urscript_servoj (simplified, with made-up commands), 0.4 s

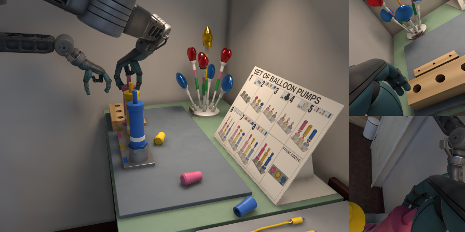R joints 62 2 -89 64 102 -74 -88, 404 121 972, 1 0 -100, -81 59 0, 45, tips 15 17 124, 25 77 126, 6 75 125, -10 43 56. L joints -44 15 12 126 11 -48 13, 297 354 895, -1 -1 -100, -98 -18 1, 61, tips 15 -9 125, 23 -84 126, 6 -85 126, -10 -40 66. Torso joints 531. Base. Camera 280 -912 1285, 25 89 -38, 96 -27 -1
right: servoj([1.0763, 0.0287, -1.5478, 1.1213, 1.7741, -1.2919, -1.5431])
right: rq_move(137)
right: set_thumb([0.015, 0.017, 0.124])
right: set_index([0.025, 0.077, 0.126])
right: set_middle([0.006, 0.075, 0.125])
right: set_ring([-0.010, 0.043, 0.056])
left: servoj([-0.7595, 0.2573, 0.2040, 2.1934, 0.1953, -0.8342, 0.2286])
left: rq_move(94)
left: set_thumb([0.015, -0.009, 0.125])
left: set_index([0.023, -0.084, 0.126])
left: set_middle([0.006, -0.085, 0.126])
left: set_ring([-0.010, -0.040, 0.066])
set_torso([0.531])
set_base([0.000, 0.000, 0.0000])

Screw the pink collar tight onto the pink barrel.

right: servoj([1.0754, 0.0309, -1.5470, 1.1240, 1.7743, -1.2880, -1.5379])
right: rq_move(108)
right: set_thumb([0.015, 0.010, 0.124])
right: set_index([0.025, 0.084, 0.126])
right: set_middle([0.006, 0.082, 0.125])
right: set_ring([-0.010, 0.042, 0.056])
left: set_thumb([0.015, -0.008, 0.125])
left: set_index([0.023, -0.085, 0.126])
left: set_middle([0.006, -0.084, 0.126])
